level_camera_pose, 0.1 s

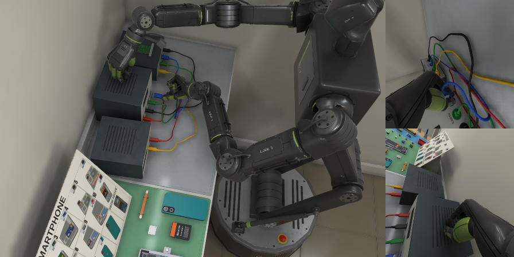R -142 1180 953, -4 100 -4, -65 -6 -76, 0, tips 15 37 124, 16 56 126, 6 43 74, -10 41 66, -21 39 59. L 7 1304 974, -81 57 -9, -4 -21 -98, 0, tips 13 -38 125, 17 -54 126, 6 -45 65, -10 -42 57, -22 -41 52. Base. Camera 1345, 7 84 54, 100 -8 0
R464795488496600496435494424000t500500500i500500500m500500500r500500500l500500500 L502826493419557491496479402000t500500500i500500500m500500500r500500500l500500500 B500500500

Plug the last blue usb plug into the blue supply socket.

R465800488497600496435495424000t501499501m500500499 Lt503490497i501510497l500500499
